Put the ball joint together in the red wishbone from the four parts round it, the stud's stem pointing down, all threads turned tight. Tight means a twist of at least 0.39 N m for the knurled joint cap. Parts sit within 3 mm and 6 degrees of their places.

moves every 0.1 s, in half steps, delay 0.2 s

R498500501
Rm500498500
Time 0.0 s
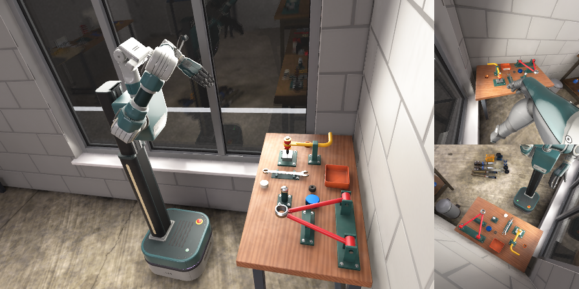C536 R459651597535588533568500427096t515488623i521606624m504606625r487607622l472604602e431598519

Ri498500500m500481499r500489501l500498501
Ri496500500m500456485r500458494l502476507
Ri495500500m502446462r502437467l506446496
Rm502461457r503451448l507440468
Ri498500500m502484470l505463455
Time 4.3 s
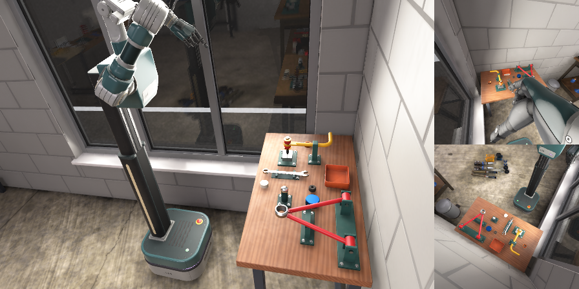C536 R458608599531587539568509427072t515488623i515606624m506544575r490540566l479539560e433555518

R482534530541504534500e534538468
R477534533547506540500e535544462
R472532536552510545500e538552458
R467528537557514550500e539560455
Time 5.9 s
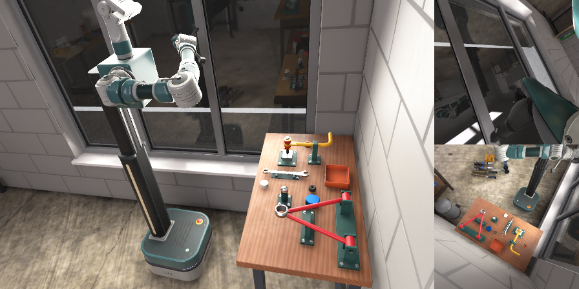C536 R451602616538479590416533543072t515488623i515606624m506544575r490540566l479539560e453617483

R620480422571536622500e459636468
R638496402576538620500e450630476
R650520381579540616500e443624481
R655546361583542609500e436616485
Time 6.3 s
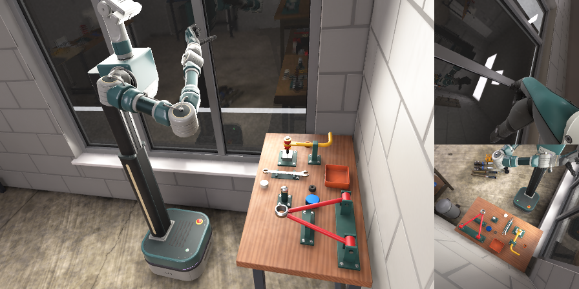C536 R471598603570487571434451557072t515488623i515606624m506544575r490540566l479539560e448636478

R651578346582546605500e432606490
R635608337581550598500e427598495
R609638333578554593500e424590496
R579658335574556586500e423580500
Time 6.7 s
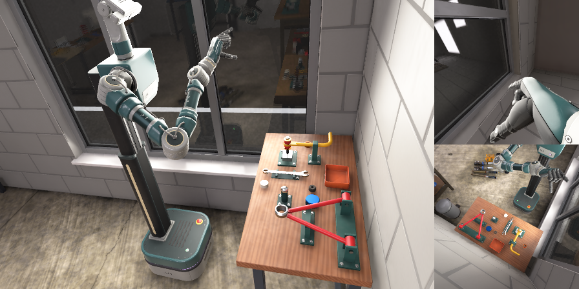C536 R502610574586515548505403522072t515488623i515606624m506544575r490540566l479539560e436658474

R551672342568556580500e423570500
R523678353561556572500e425560501
R497676365555556566500e429550502
R474670379548556560500e433542503
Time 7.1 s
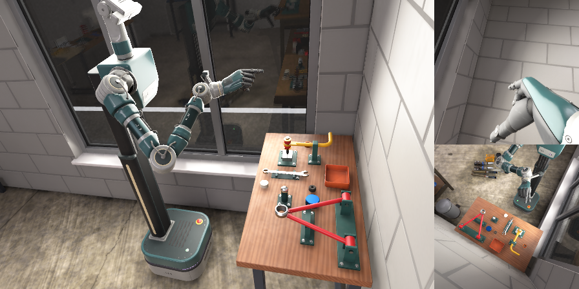C536 R517643541582546532556426464072t515488623i515606624m506544575r490540566l479539560e421674473

R458656394541554555500e437534504
R446642409535550549500e443528503
R440624424528546543500e449524503
R438606438523540537500e456518503
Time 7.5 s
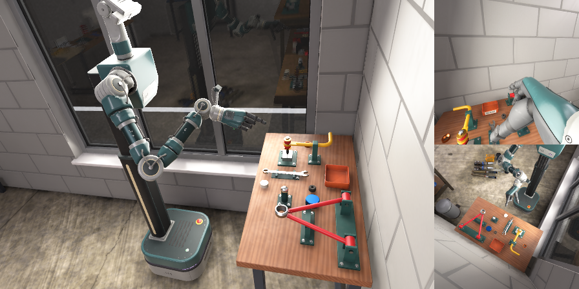C536 R511677517569568523557468424072t515488623i515606624m506544575r490540566l479539560e406683473

R443586451518534532500e462514502
R450566462514528526500e471510500
R460548473509520519500e477508500
R471532484505514512500e484504500
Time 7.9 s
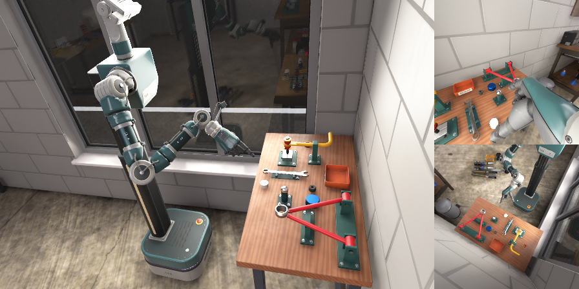C536 R499697504557580519539494408072t515488623i515606624m506544575r490540566l479539560e397687474

R483518493502508507500
hold
R499500502
hold
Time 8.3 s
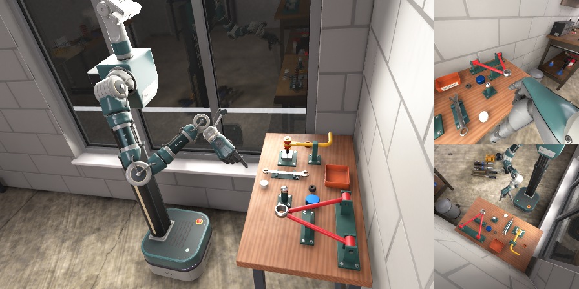C536 R494704500552584517531501405072t515488623i515606624m506544575r490540566l479539560e393688474

hold
hold
hold
R499498504
R498496506
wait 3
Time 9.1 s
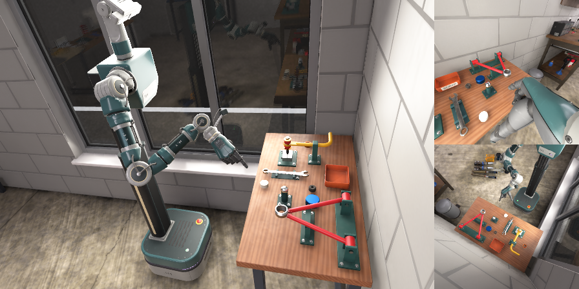C536 R494703501552584517531500405072t515488623i515606624m506544575r490540566l479539560e393688474

B502501501
B508504507
B518510516
B529516526
B539522534
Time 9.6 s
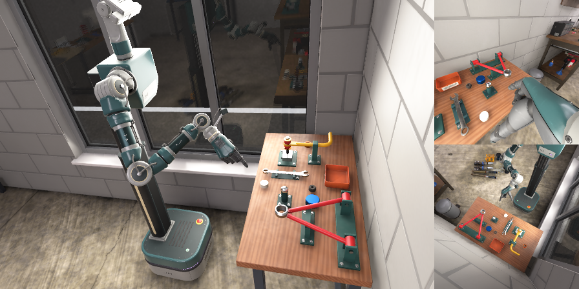C536 R496703502552584518532500405072t515488623i515606624m506544575r490540566l479539560e398688475

B547526540
B552529545
B554530547
B553530547
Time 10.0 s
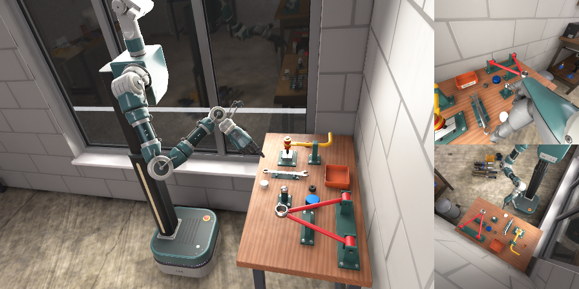C536 R515703516550584522540500408072t515488623i515606624m506544575r490540566l479539560e418688480

B549528544
B544525539
R494498500 B537521532
B528516524
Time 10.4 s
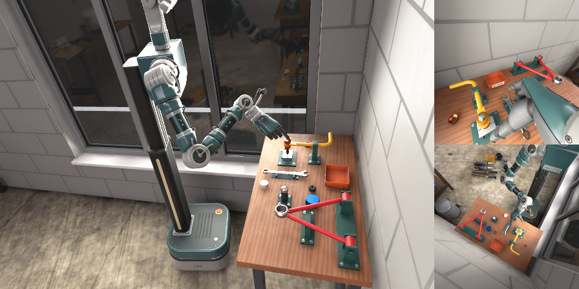C536 R547703544546584529553500415072t515488623i515606624m506544575r490540566l479539560e459688496

B517509515
hold
hold
hold
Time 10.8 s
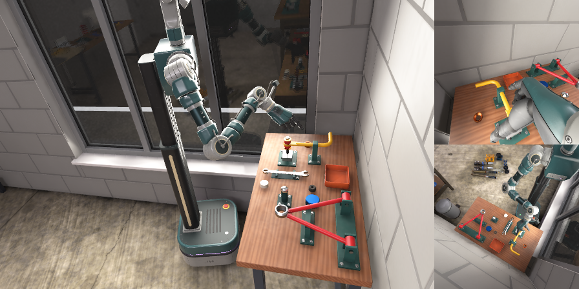C536 R560704557544584532558500418072t515488623i515606624m506544575r490540566l479539560e471688502

hold
hold
hold
hold
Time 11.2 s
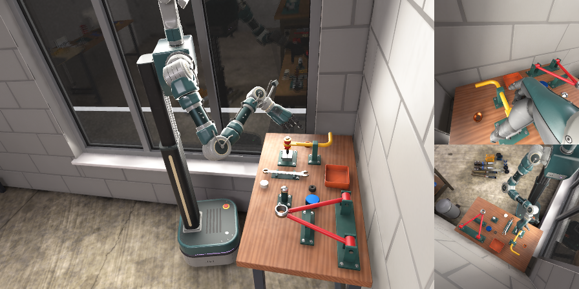C536 R558703556545584532557500418072t515488623i515606624m506544575r490540566l479539560e470688502

hold
hold
R506498508t500504501i500497501
R519500515t500509502i500491502
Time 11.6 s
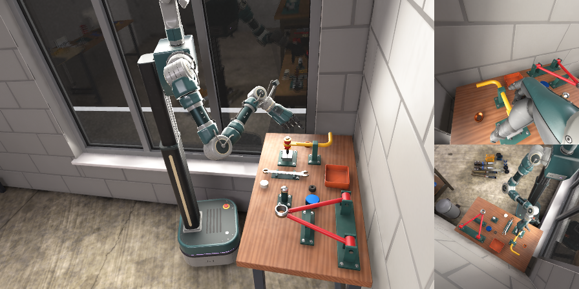C536 R559703557544584532558500418072t515488623i515606624m506544575r490540566l479539560e471688502

R537500531t500511501i500489501
R551502541t500513500i500488500
R565514551t500510500i500489500
R569536552t500510500i500495500e546498554
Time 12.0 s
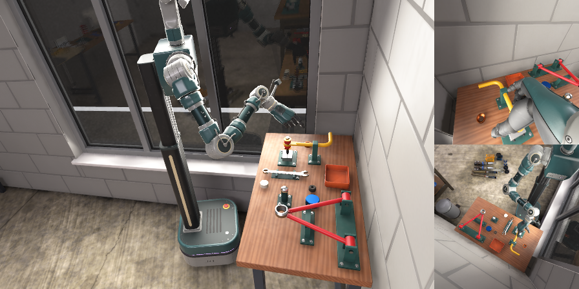C536 R564704560544584532557501418056t515498625i515594626m506544575r490540566l479539560e476688508

R557566542t500505500i500494500e529500545
R538590529t499500500i499500500e510506534
R520606518t500508500i500491500m500500499r500500499l500500499
R511610511t500501500i500498500r499500500l501500500
